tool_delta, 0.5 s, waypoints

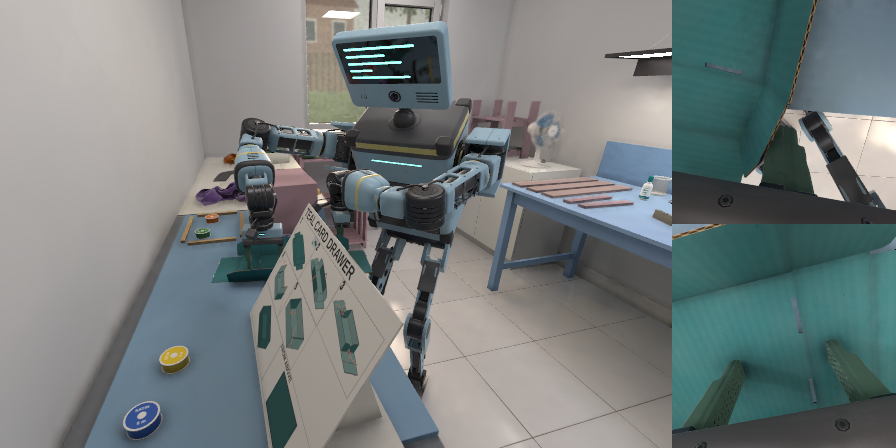R -209 484 861, 0 100 0, -99 0 -12, 80. L 15 476 996, -1 100 0, -12 0 99, 0. Base. Camera 509, 0 38 92, 100 -1 0

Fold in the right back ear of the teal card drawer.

R499501515501499500501 L530437487500500500500 B500500500
